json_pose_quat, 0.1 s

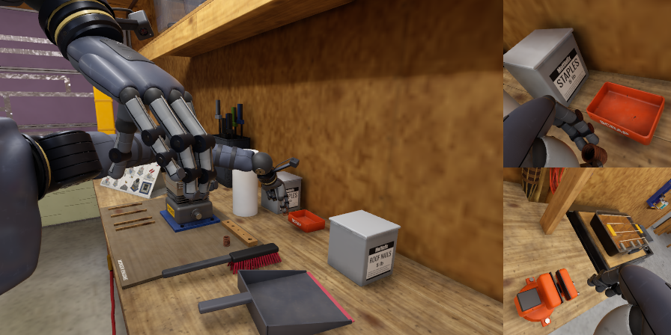R 435 73 405, 0 0 -100, 100 0 0, 96, tips 15 -12 123, 21 106 124, 4 106 125, -13 107 122, -28 104 102. L 363 802 99, 29 6 -96, 22 -98 1, 15, tips 15 -31 124, 23 -61 125, 6 -62 125, -10 -43 56, -22 -42 51. Base. Camera 639 -158 482, -38 90 -23, 92 39 1
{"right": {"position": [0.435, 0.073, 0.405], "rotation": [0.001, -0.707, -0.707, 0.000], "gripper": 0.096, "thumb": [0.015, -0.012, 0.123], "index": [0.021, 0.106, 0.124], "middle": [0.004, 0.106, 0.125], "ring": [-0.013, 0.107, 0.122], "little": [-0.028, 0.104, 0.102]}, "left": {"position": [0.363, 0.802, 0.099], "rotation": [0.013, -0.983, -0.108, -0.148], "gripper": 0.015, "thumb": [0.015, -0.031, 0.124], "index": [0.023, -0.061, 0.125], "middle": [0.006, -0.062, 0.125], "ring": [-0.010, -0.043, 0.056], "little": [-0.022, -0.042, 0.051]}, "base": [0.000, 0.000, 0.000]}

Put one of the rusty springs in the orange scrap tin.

{"right": {"rotation": [0.001, -0.707, -0.707, 0.001]}, "left": {"position": [0.399, 0.840, 0.095], "rotation": [0.018, -0.980, -0.107, -0.165], "gripper": 0.000, "thumb": [0.016, -0.042, 0.121], "index": [0.023, -0.055, 0.123], "middle": [0.006, -0.057, 0.123]}}
